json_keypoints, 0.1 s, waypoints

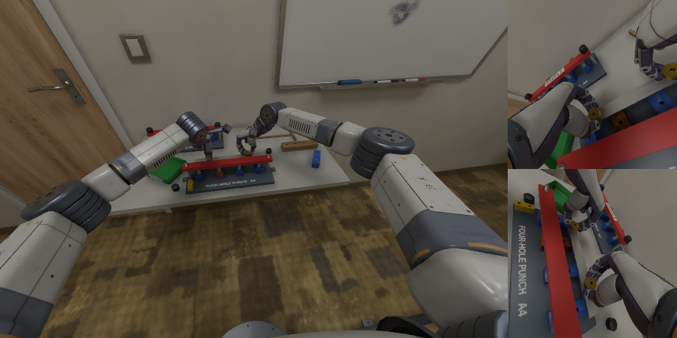R 715 -77 57, 0 0 -100, 66 75 0, 20, tips 15 29 124, 23 64 125, 6 63 124, -10 42 56, -22 42 51. L 715 83 55, 0 0 -100, -100 -6 0, 19, tips 14 -29 124, 23 -63 124, 6 -64 124, -10 -42 56, -22 -42 51. Base. Head -9 44. Camera 131 -13 516, 72 -12 -69, -16 -99 0
{"right": {"points": [715.1, -76.8, 176.5, 701.8, -92.1, 56.6, 727.9, -62.2, 56.5], "thumb": [15.3, 28.9, 124.3], "index": [23.4, 63.9, 125.3], "middle": [6.0, 63.2, 124.4], "ring": [-10.0, 42.0, 56.3], "little": [-21.8, 41.5, 51.1]}, "left": {"points": [715.1, 83.2, 175.5, 695.4, 81.7, 55.5, 734.5, 83.9, 55.4], "thumb": [14.1, -29.3, 123.7], "index": [23.4, -63.1, 124.0], "middle": [6.4, -63.6, 124.4], "ring": [-9.8, -41.7, 56.3], "little": [-22.0, -41.6, 51.1]}, "base": [0.0, 0.0, 0.000], "head": [-0.160, 0.761]}

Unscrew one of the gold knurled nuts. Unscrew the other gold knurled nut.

{"right": {"points": [716.9, -76.9, 176.6, 712.9, -88.5, 56.7, 720.8, -66.2, 56.6], "thumb": [16.0, 44.6, 120.0], "index": [22.5, 54.8, 122.1], "middle": [6.0, 57.5, 121.8], "ring": [-10.1, 42.1, 56.1], "little": [-21.4, 41.4, 51.4]}, "left": {"points": [715.0, 82.0, 177.4, 703.6, 77.4, 57.4, 726.3, 87.9, 57.4], "thumb": [18.1, -53.3, 115.7], "index": [22.4, -55.1, 122.0], "middle": [5.9, -51.7, 119.5], "ring": [-9.9, -41.9, 56.1], "little": [-21.5, -41.1, 51.7]}}
